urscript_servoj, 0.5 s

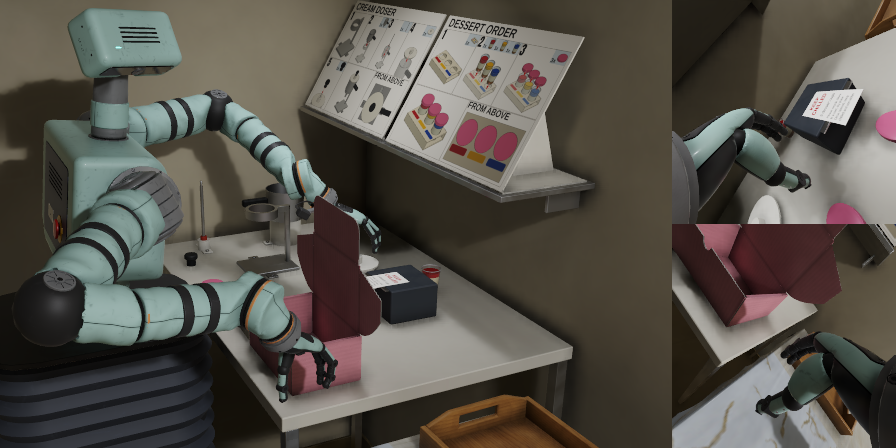R joints -61 60 41 142 83 -50 13, 223 -410 88, -1 0 -100, 97 23 -1, 64, tips 12 1 105, 18 77 105, 3 77 105. L joints 93 47 -95 103 52 -52 93, 554 34 110, 16 -8 -98, -88 43 -18, 60, tips 12 -3 105, 18 -75 106, 3 -76 105. Torso joints 250. Base. Camera -258 -1478 765, 42 84 -33, 89 -45 1
servoj([-1.0666, 1.0507, 0.7100, 2.4728, 1.4502, -0.8653, 0.2331]) # right
rq_move(53) # right
set_thumb([0.012, 0.001, 0.105]) # right
set_index([0.018, 0.077, 0.105]) # right
set_middle([0.003, 0.077, 0.105]) # right
servoj([1.6204, 0.8153, -1.6643, 1.7945, 0.9071, -0.9032, 1.6240]) # left
rq_move(65) # left
set_thumb([0.012, -0.003, 0.105]) # left
set_index([0.018, -0.075, 0.106]) # left
set_middle([0.003, -0.076, 0.105]) # left
set_torso([0.250])
set_base([0.000, 0.000, 0.0000])

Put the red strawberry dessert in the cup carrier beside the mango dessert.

servoj([-1.0655, 1.0504, 0.7069, 2.4720, 1.4485, -0.8647, 0.2325]) # right
rq_move(54) # right
set_thumb([0.013, 0.001, 0.104]) # right
servoj([1.6524, 0.6026, -1.7181, 1.2768, 1.0630, -0.5586, 1.2363]) # left
rq_move(64) # left
